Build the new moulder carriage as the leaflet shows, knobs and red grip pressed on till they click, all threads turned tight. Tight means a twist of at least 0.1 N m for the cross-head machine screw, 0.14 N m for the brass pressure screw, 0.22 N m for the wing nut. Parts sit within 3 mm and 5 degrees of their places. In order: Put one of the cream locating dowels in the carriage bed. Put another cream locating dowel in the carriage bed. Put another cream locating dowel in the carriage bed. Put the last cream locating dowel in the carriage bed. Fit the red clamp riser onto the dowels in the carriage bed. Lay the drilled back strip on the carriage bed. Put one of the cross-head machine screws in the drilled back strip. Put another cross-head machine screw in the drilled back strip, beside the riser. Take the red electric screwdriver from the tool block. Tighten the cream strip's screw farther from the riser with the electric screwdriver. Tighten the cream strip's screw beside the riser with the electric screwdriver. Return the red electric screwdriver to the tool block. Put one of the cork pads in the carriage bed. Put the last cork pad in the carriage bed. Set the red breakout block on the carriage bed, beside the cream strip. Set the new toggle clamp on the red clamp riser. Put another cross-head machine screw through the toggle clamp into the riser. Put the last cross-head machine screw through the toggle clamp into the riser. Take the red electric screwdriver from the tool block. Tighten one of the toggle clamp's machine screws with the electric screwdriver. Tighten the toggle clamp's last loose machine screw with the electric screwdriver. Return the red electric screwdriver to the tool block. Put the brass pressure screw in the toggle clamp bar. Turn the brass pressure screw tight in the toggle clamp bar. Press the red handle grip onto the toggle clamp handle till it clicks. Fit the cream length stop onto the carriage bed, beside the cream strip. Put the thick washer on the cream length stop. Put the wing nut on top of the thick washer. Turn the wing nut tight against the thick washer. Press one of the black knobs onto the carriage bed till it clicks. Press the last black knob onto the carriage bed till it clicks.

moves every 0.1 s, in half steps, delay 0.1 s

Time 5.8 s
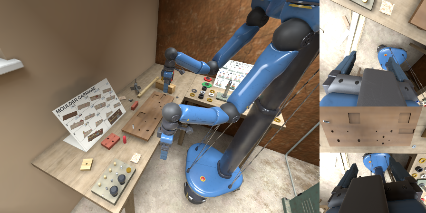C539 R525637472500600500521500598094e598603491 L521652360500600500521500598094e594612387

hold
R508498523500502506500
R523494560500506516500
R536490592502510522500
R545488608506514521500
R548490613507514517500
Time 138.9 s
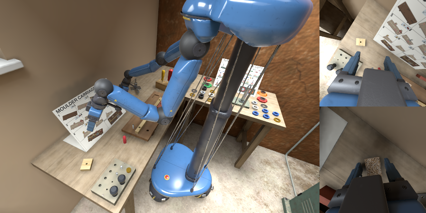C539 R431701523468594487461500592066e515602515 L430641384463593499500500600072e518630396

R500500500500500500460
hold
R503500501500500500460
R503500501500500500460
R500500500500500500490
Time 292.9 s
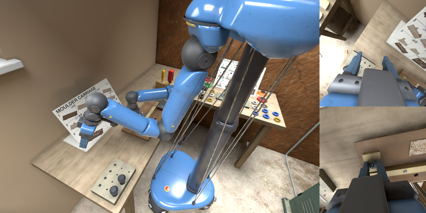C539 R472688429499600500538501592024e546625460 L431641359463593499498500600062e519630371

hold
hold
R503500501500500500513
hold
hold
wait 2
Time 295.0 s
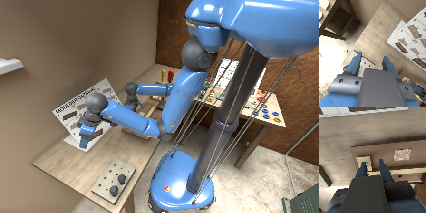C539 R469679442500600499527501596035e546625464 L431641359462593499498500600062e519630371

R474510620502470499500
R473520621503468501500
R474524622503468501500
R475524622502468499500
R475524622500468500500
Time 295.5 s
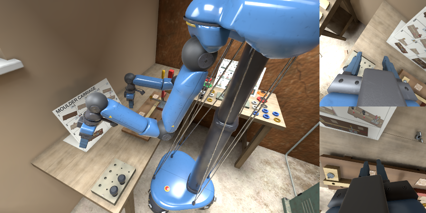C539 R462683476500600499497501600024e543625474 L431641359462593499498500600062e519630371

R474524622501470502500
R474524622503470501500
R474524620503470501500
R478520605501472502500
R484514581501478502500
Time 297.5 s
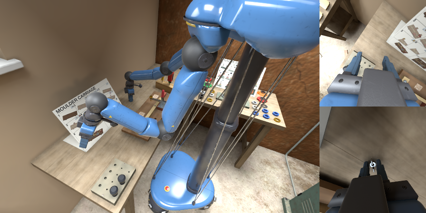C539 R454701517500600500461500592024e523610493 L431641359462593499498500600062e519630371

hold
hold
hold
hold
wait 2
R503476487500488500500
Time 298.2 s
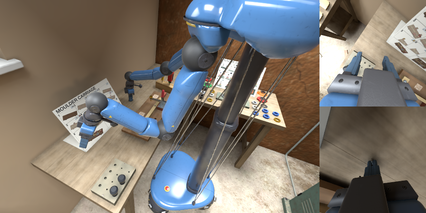C539 R454701517500600500462500592003e523610493 L431641359462593499498500600062e519630371

R506456472500472500500
R513462445500448500500
R518474420500424500500
R520478410500414500500
R519478408499412498500
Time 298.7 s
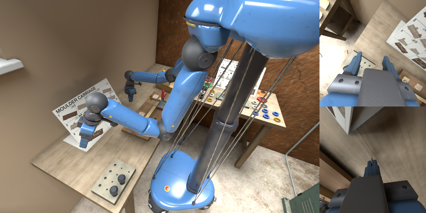C539 R457693503499600500424499565003e532618486 L431641359463593499498500600062e519630371

R519480408499412498500
R519480408499414498500
R520480410499414498500
R520478410498414501500
R520478410498414501500
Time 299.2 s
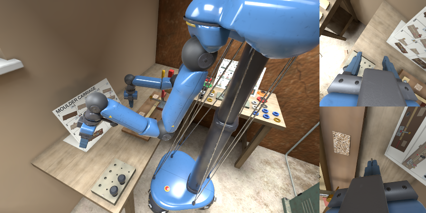C539 R462687477500600500401500486003e541624476 L431641359463593499498500600062e519630371

R520480410500412500500
R520480410499412498500
R518478411499414498500
R518478411500414500500
R520480410500414500500
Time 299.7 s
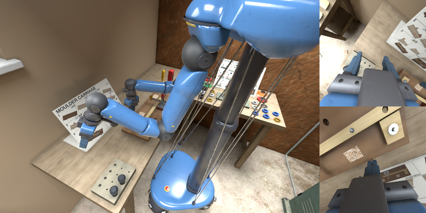C539 R468681452500600501445501416003e546626468 L431641359463593499498500600062e519630371

R520480410499414498500
R517482413497418499500
R513498436498438501500
R508516462500462500500
R503514483499482498500
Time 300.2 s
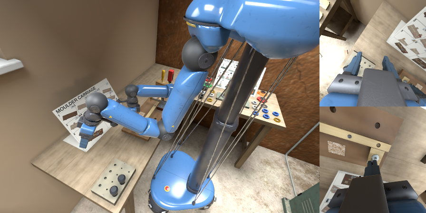C539 R472678430500600501513501401003e546625461 L431641359462593499498500600062e519630371

hold
hold
hold
hold
hold
R500506500
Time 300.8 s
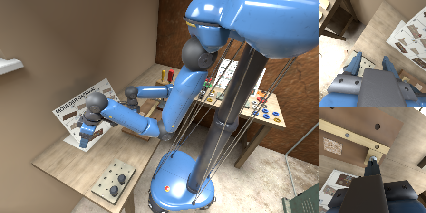C539 R472680429501600500517500402003e546625460 L431641359462593499498500600062e519630371

R499512498
R499514498
R500514500
hold
R500502500
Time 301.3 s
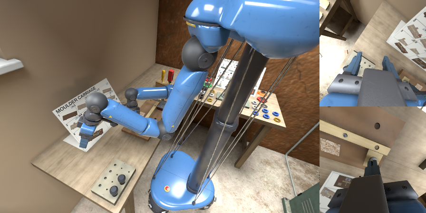C539 R472683429501600500517500401003e545624460 L431641359463593499498500600062e519630371

R500500500
hold
R500500500
R500504500
R500506500
R500504500499500503500
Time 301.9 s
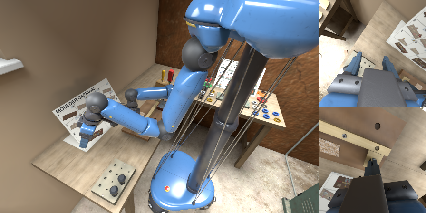C539 R472684429501600500517500401003e545624460 L431641359462593499498500600062e519630371

hold
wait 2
R500500500501508502500
R500500500501550502500
R500500500501594502500
R500500500501612502500
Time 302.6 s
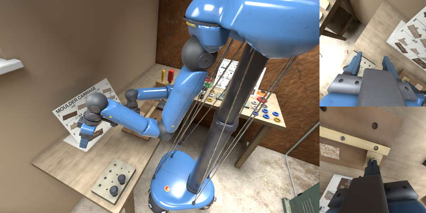C539 R472684429501600500500500400003e546625460 L431641359463593499498500600062e519630371

R498500501501616502500
R499500503501616502500
R499500503501618502500
R501500502503618501500
R501500502502616499500
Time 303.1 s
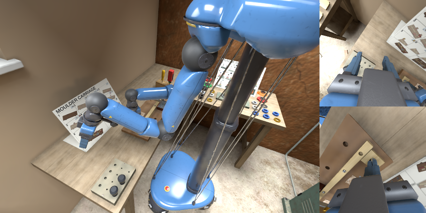C539 R472684429500600499411500455003e546625460 L431641359462593499498500600062e519630371

R502500504502616499500
R502500504502616499500
R504500503502618499500
R504500503502616499500
R504500503501616497500
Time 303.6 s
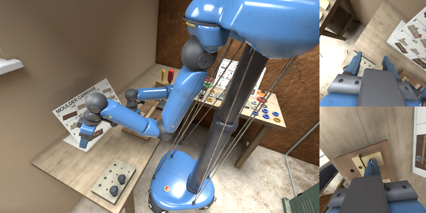C539 R472684429500600500421500561003e546625460 L431641359463593499498500600062e519630371

R505500502501616497500
R505500502501616497500
R505500502501618497500
R506500499501618497500
R506500499499616498500
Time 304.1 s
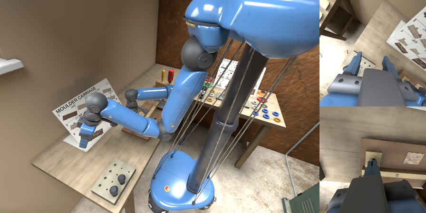C539 R471684429499600500521500598003e546625460 L431641359463593499498500600062e519630371

R506500499499616498500
R505500497499616498500 L502498499
R505500497499616498500
R504500498499616498500
R503500496497616499500
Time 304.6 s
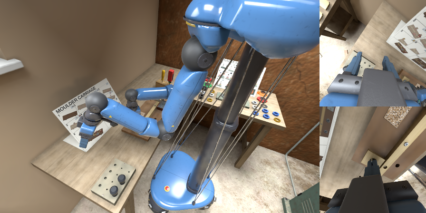C539 R472684429500600500597500524003e546625460 L431641359463593499498500600062e519630371

R503500496498616501500
R503500496498616501500
R501500497498608501500
R501500497500566500500
R499500498500522500500
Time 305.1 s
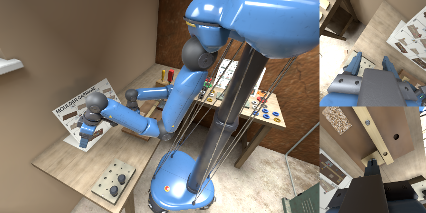C539 R472684429500600500565500424003e546625460 L431641359462593499498500600062e519630371

hold
hold
R499500498498500501540
R499500498498500501540
R499500498500500500540
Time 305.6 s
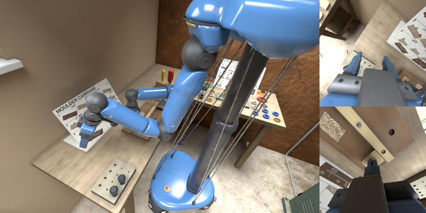C539 R472684429500600500557500418003e546625460 L431641359462593499498500600062e519630371

R499500498500500500540
R500500500500500500532
hold
hold
hold
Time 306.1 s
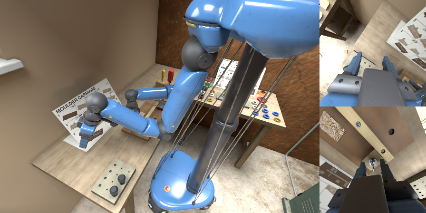C539 R472684429500600500557500418043e546625460 L431641359463593499498500600062e519630371

hold
hold
R502498499500472500500
R502498499500424500500
R500500500498394501500
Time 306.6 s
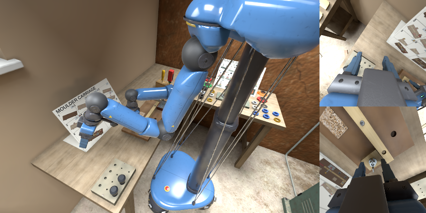C539 R472684429500600500571500429048e546625460 L431641359462593499498500600062e519630371

R500500500498386501500
R500500500500384500500
R500500500500384500500
R500500500500382500500
R500500500500384500500
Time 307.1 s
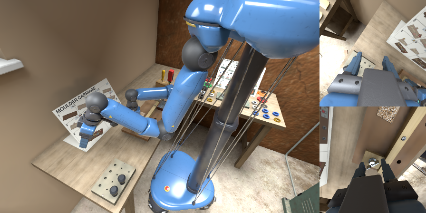C539 R472684429500600500595500531048e546625460 L431641359462593499498500600062e519630371

R500498500500384500500
R500498500500384500500
R500500500500384500500
R502500499500384500500
R500498500500384500500
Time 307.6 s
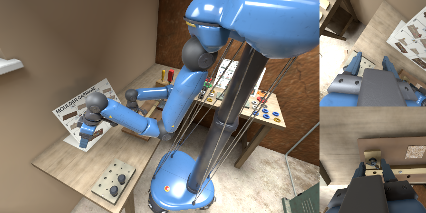C539 R472684429500600500513500599048e546625460 L431641359462593499498500600062e519630371

R501500502500384500500
R501500502500384500500
R500500500500384500500
R500500500500384500500
R500500500500384500500
